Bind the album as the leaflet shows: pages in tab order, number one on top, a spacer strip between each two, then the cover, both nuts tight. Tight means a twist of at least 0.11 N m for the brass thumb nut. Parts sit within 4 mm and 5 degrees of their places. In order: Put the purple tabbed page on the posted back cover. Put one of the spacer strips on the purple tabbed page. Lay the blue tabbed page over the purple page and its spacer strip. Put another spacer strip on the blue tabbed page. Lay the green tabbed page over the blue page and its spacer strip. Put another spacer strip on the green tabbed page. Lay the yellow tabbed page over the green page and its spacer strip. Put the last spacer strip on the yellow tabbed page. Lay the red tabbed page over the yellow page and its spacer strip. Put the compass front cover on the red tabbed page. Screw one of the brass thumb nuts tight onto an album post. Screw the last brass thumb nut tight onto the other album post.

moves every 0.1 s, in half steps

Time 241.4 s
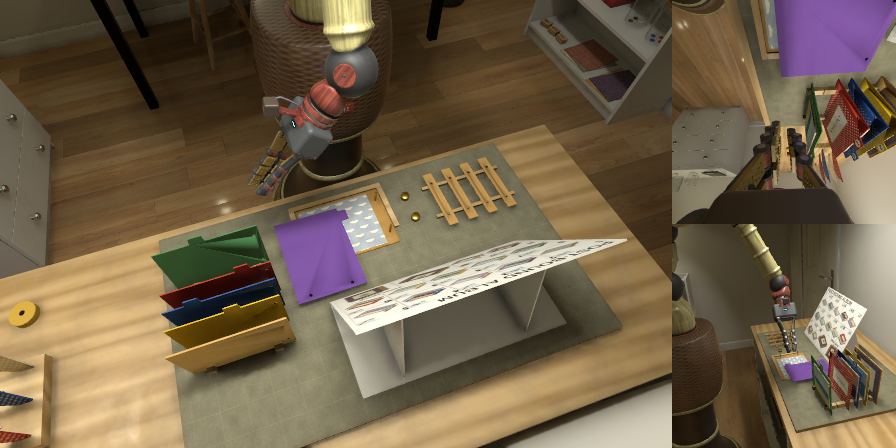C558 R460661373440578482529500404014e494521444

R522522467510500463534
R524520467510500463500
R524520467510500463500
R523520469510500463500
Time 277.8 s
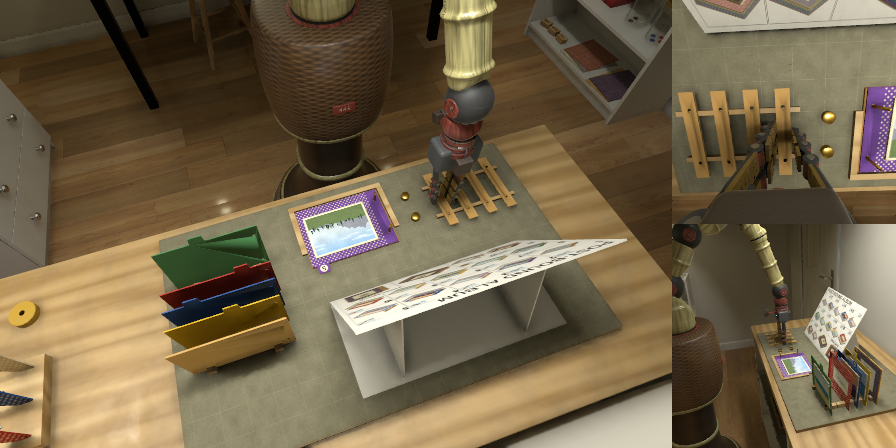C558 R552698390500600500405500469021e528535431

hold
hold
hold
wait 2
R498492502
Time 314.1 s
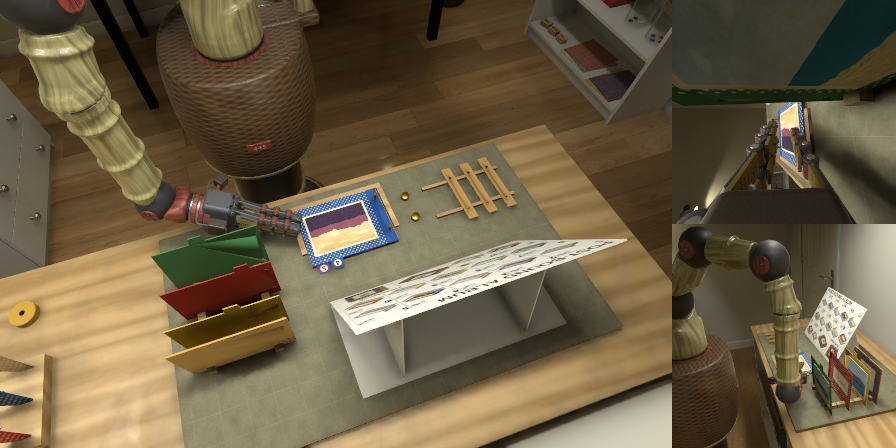C558 R470690367595529491470595493022e408566384

R526466516497492540500
R527468519497490540512
R536478516497490540500
R546486516497490540500
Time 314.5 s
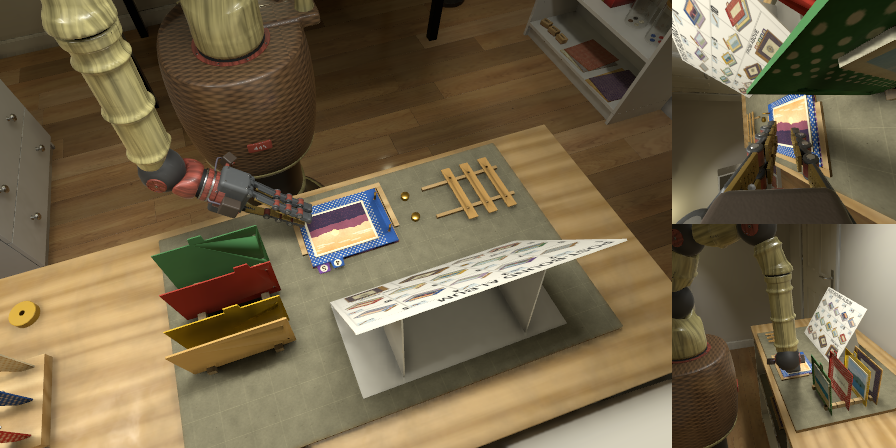C558 R476684370584555495445583488022e421544392

R558496518499492540500
R562498517499492540500
R564498519497492540500
R562498517497490540500
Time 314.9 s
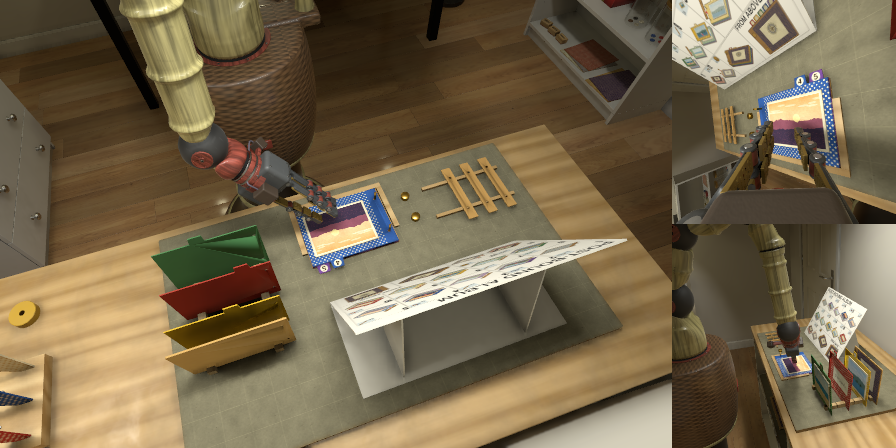C558 R488685373565576499425564484034e440532402

R560500518498490538500
R560500516498490538500
R560500516497492540500
R560498514498492538500
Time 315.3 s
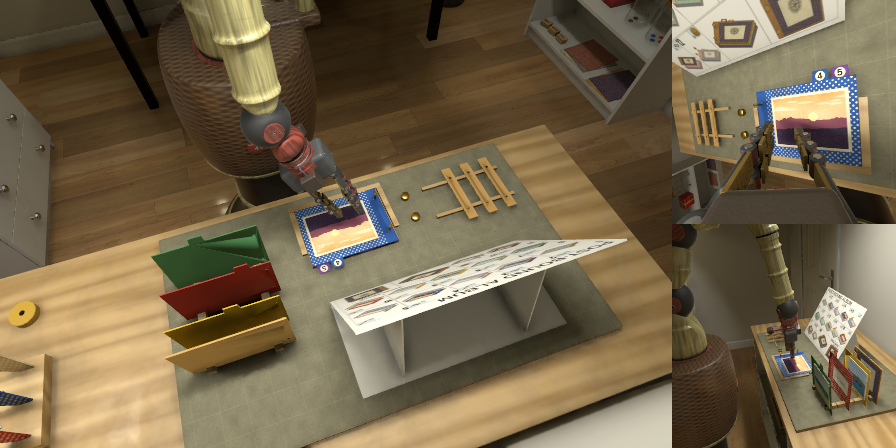C558 R500685377542591501412541478034e459524409

R555500513498494534500
R545500512497494528500
R541498511498494524500
R538498513498494522500
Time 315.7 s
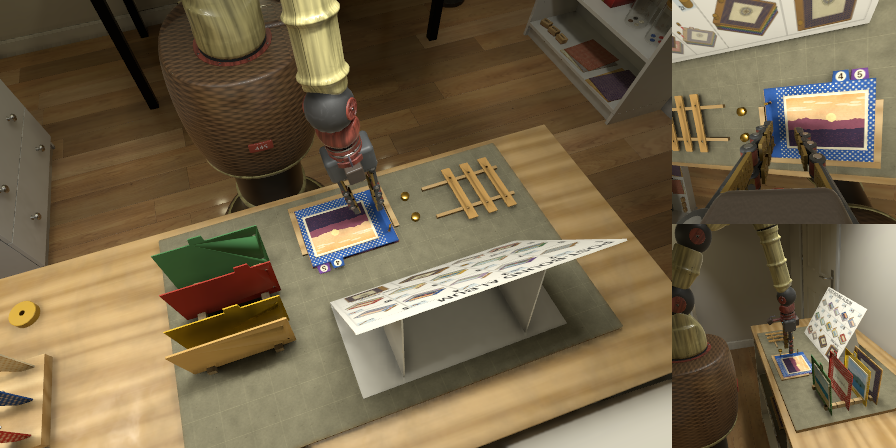C558 R510686379521598501406520473034e475521409

R536498512499496520500
R535498510499496520500
R531496507499496518500
R525498506499496518500
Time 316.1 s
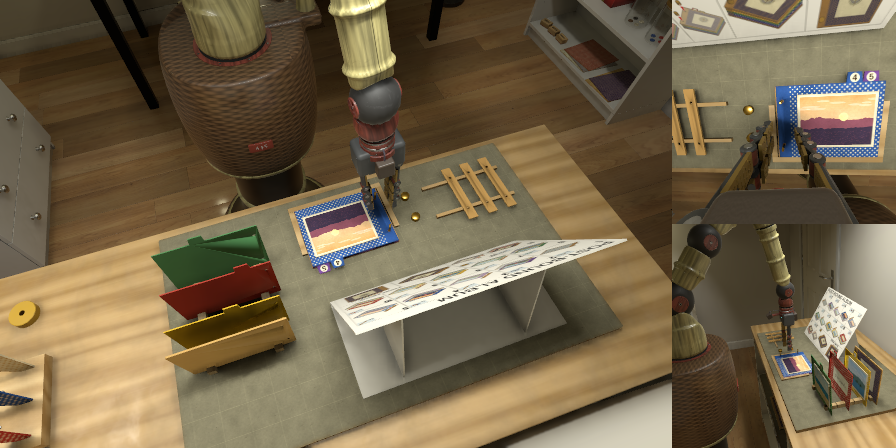C558 R517686381506600500405506469034e486521412

R515498505500498512500
R506498503499500506500
hold
R498494502500500500500
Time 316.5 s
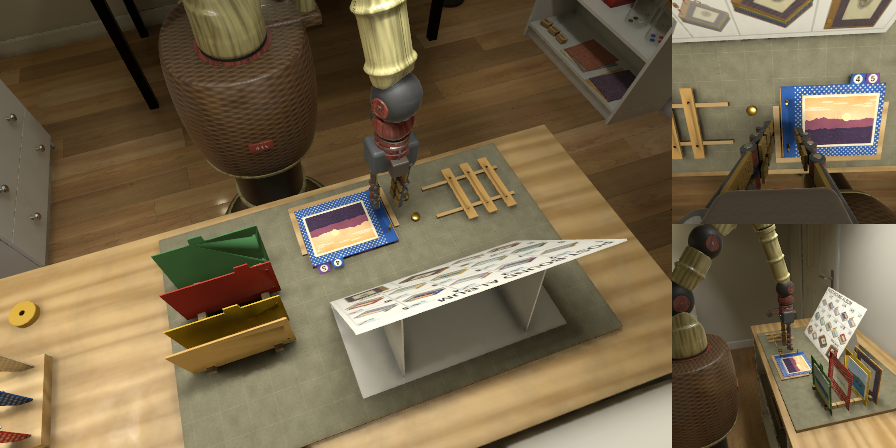C558 R520686381500600500405500469034e489522414

hold
hold
hold
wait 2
R496496501
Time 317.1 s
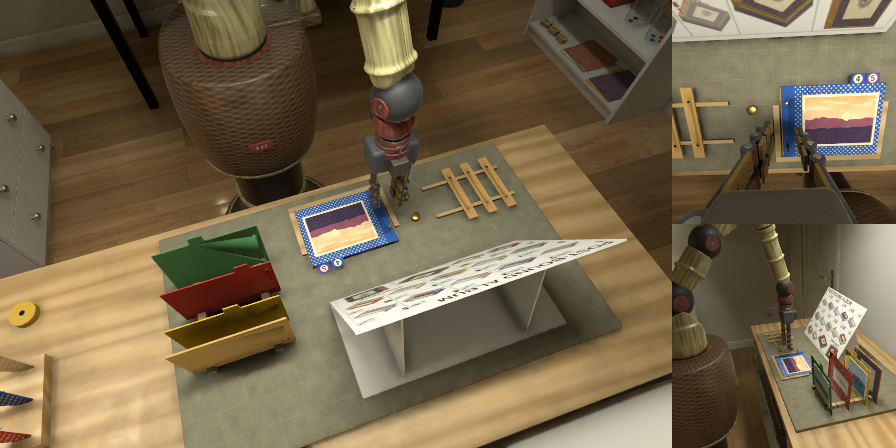C558 R520686381500600500405500468034e489522414

hold
R496498499
hold
hold
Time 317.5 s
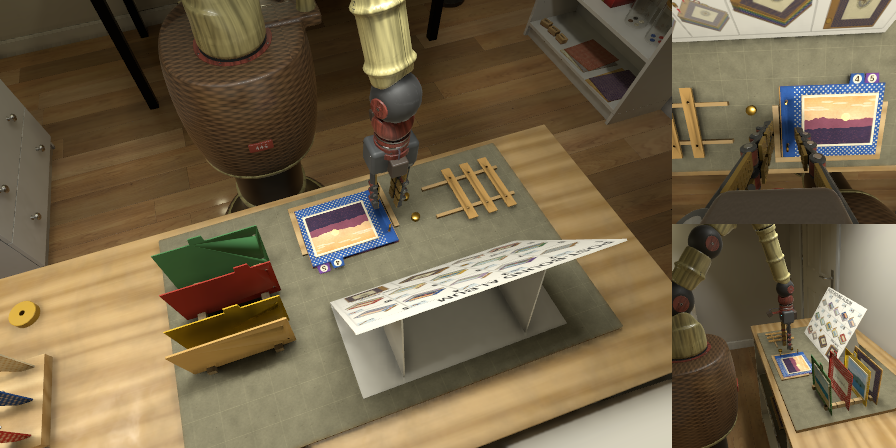C558 R520686381500600500405500468034e489522413

R498496502
R500496502
R507496505
R523498508
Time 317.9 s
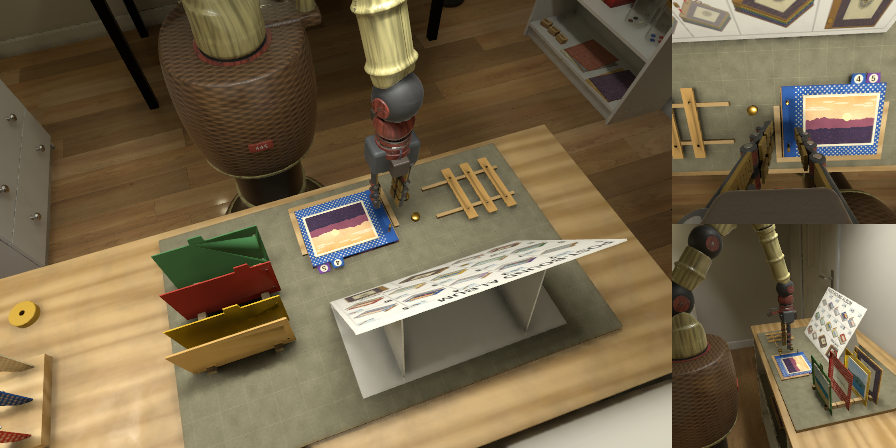C558 R521686382500600500405500469034e489523414

R552500517
R579504523
R597504528
R603506529
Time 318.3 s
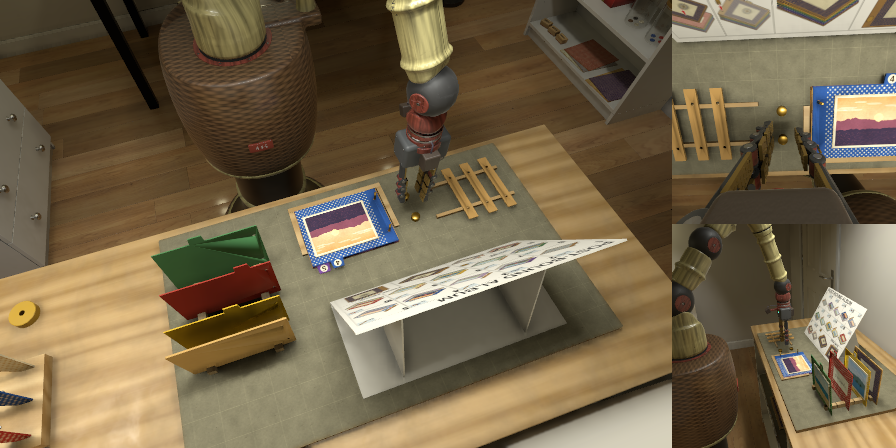C558 R537687386499600500405499469034e497526417

R605504530
R603504529
R597502528
R583502526
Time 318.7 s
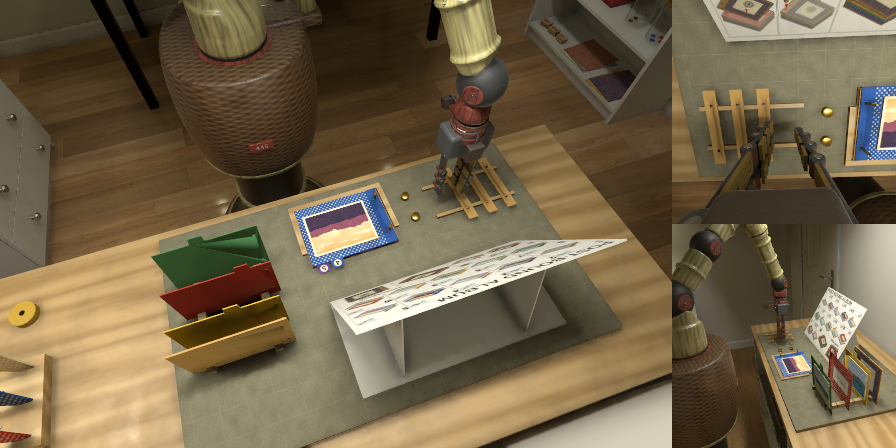C558 R557689392499600500405499469034e508532423

R556500517
R529498509
hold
hold
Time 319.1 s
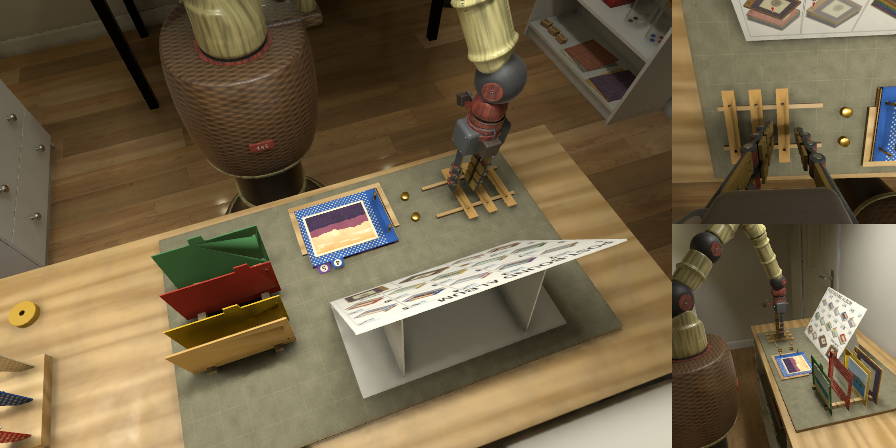C558 R563689393499600500405499468034e511534425

hold
R498498502
hold
hold
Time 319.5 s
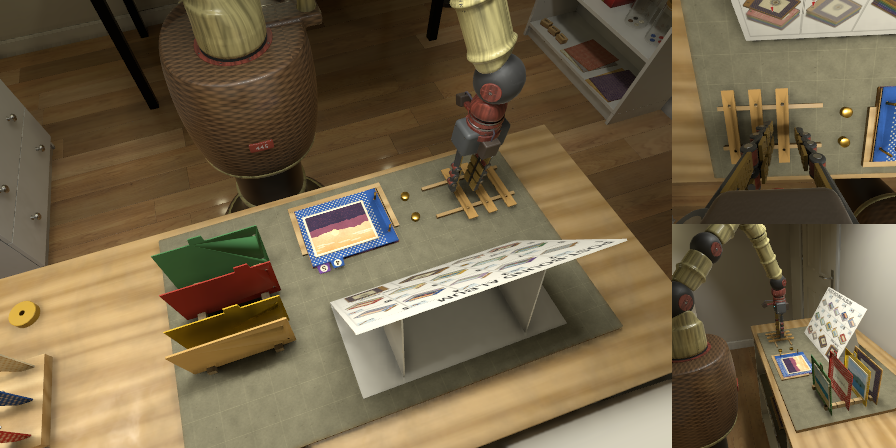C558 R563689393500600500405500468034e511535424

hold
R498504502
R500514502
R500530502
R500536502
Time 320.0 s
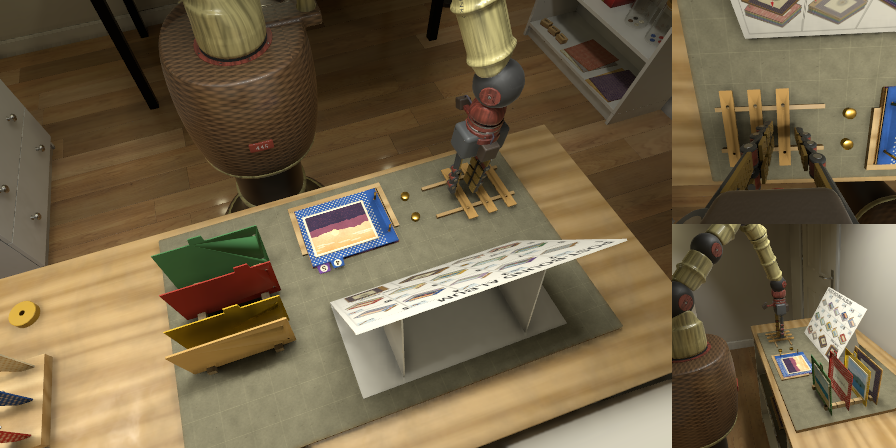C558 R564693393500600500405500468034e513537424

R497532504
R498516502
R498504502
hold
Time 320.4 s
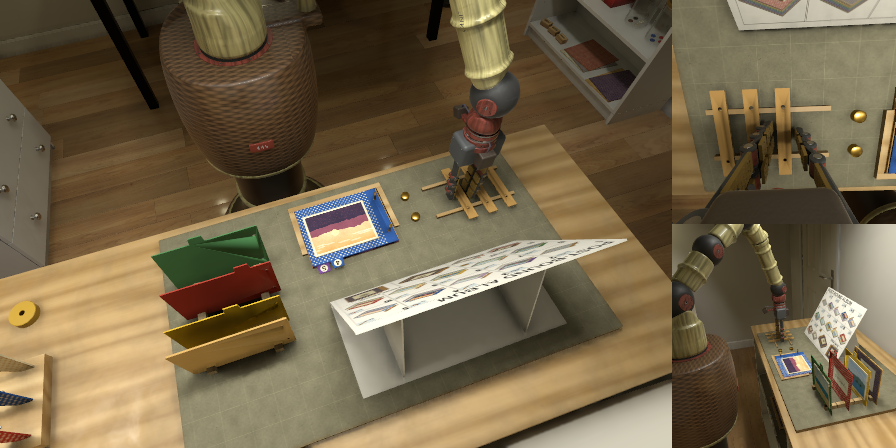C558 R564698394500600500405500468034e515540423

hold
R498496500500502500466
hold
hold
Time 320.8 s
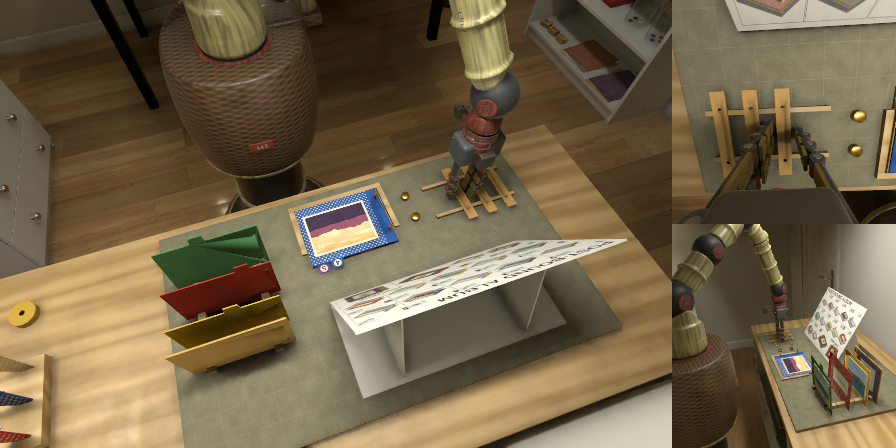C558 R564698393499600500405500469031e515540423

hold
hold
hold
hold
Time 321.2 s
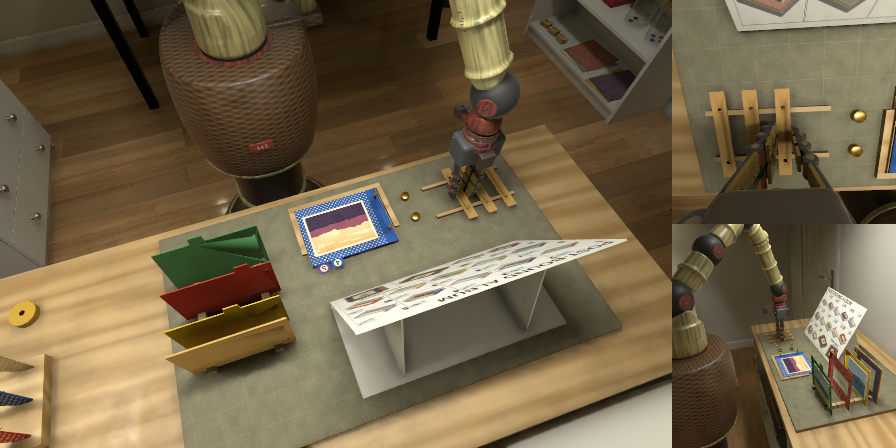C558 R564698393500600500405500469021e515540422

hold
hold
hold
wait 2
R498492502
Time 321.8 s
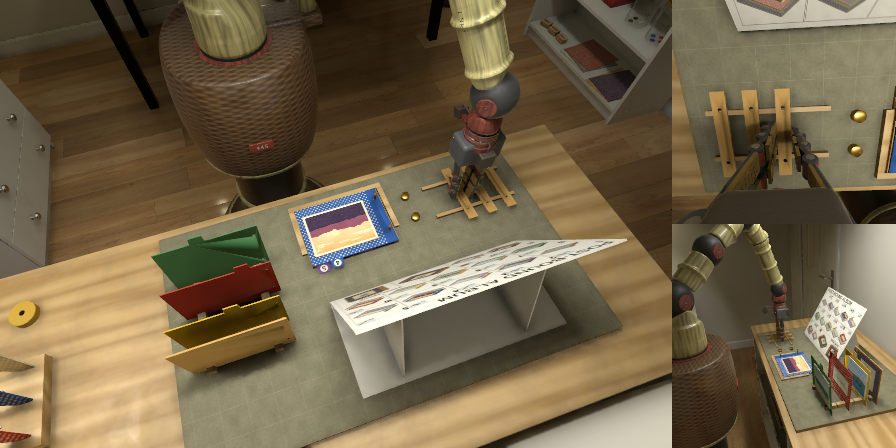C558 R564698393499600500405500469020e515540422

R494484501
R482466497
R465452492
R438450483
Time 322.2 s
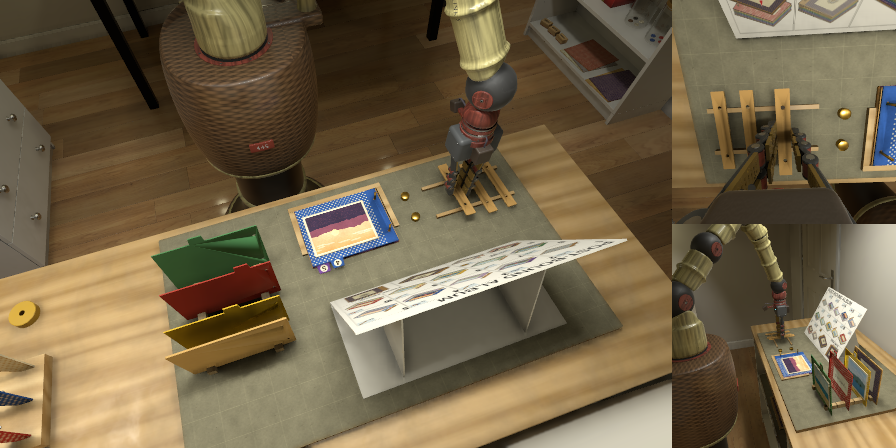C558 R560691392500600500405500469020e511536423

R415464478500500500500
R395482472
R390494469
R388498469
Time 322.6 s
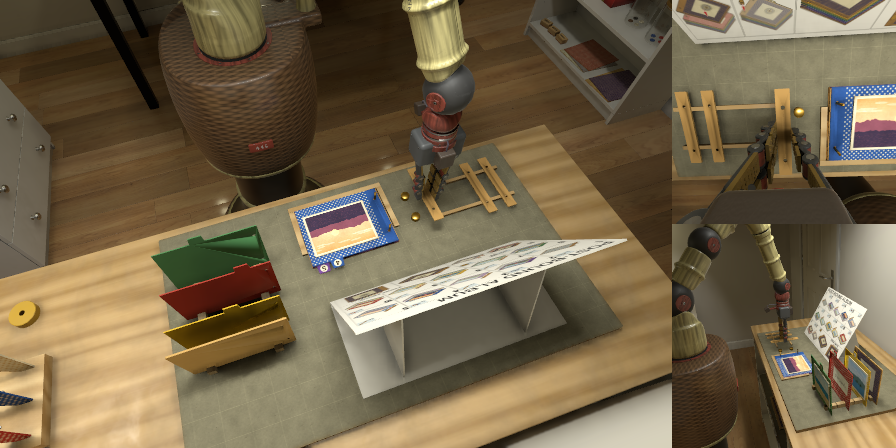C558 R539688386501600500405501469020e501528419

R392498470
R401500473
R417502478
R441502486
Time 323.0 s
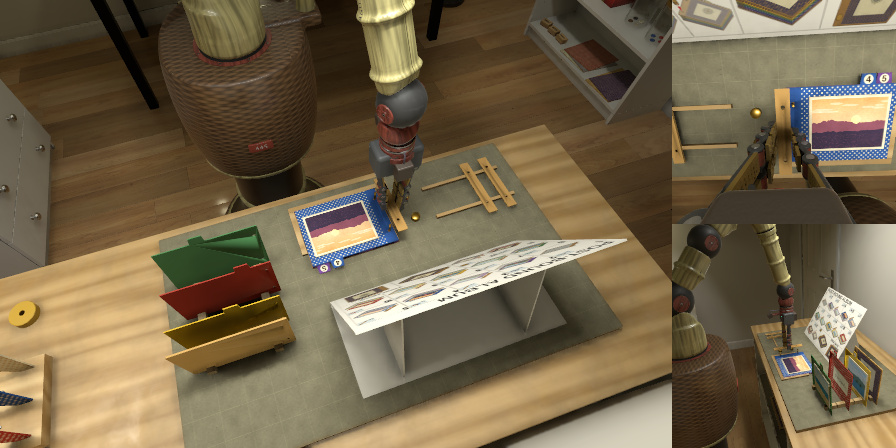C558 R521689381501600500405501469020e491525413

R467502492
R486502498
R494502499
hold
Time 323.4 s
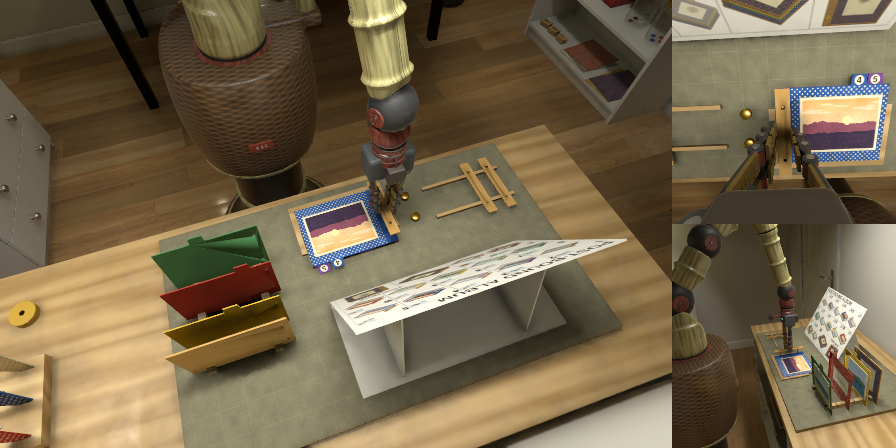C558 R518690380500600500405500469020e490525411

hold
hold
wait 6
R499500504
R499502504
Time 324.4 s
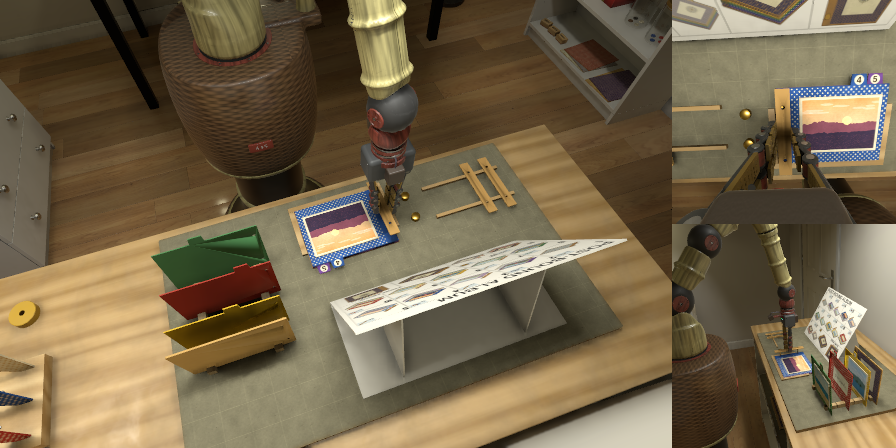C558 R518690380500600500405500469020e490526411

R500506502
R498506502
R498508502
R498508502
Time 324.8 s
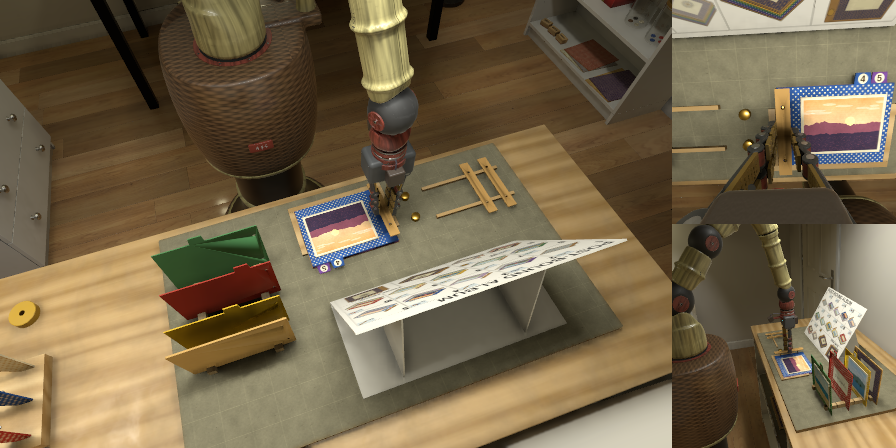C558 R519692380500600500405500469020e491527410

R498508502
R498506502
R498506502
R498506502
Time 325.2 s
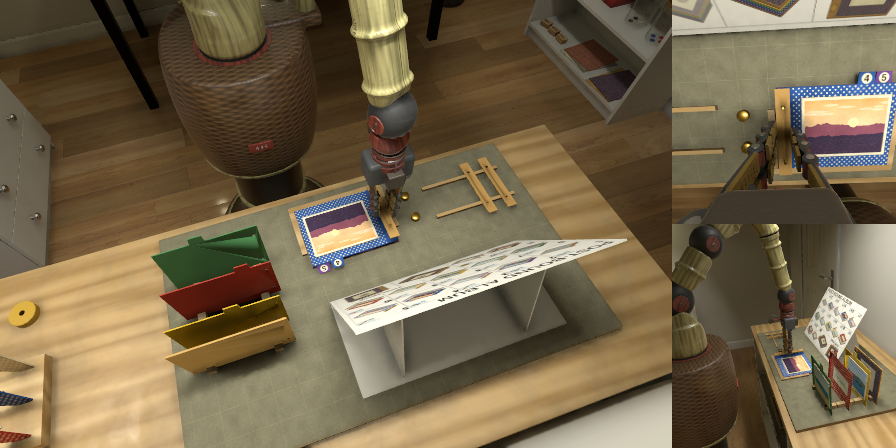C558 R519694380500600500405500469020e492528409

R498508502
R498508502
R498506502
hold
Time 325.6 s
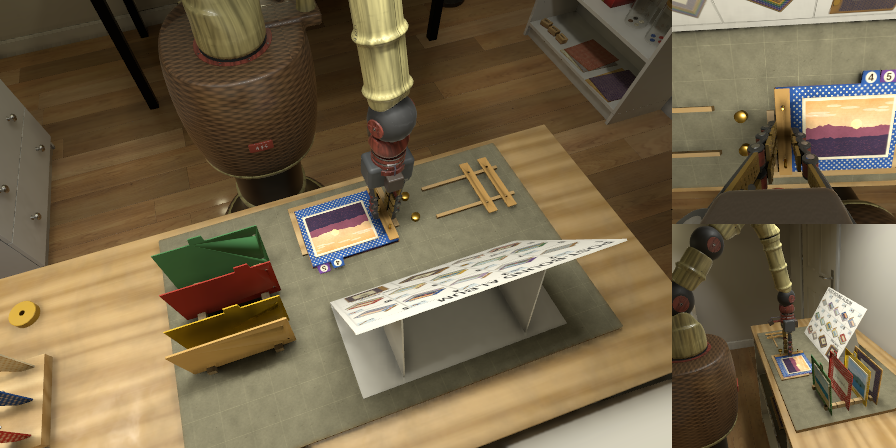C558 R519697380500600500405500469020e493530408

hold
hold
R498496500500500500510
hold
hold
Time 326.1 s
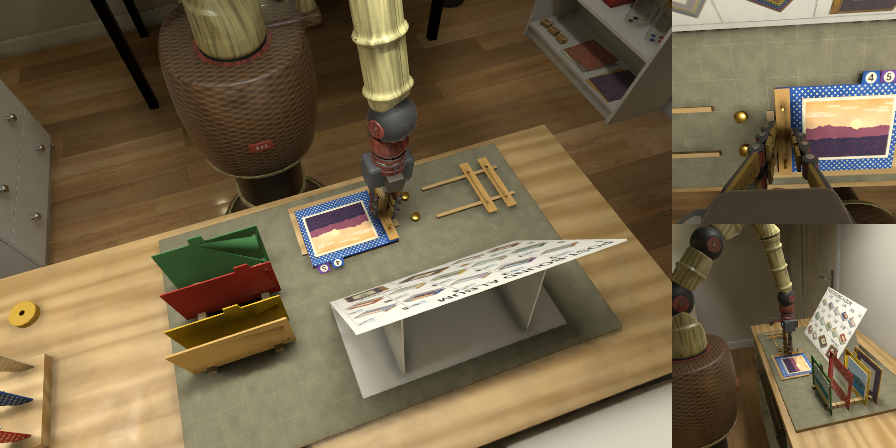C558 R519697380500600500405500469020e493530408

hold
hold
R498498502
hold
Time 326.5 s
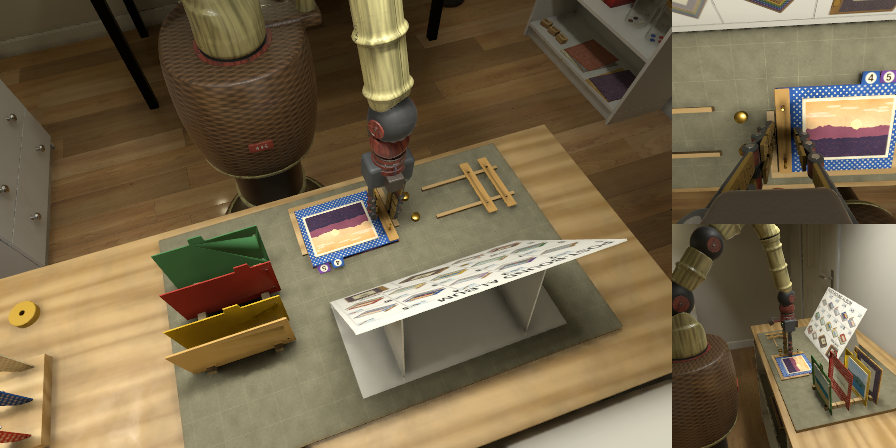C558 R519696380500600500405500469030e493530408

hold
R498488502
R496474501498500498483
R488446496498496498500
R475424492497490495500
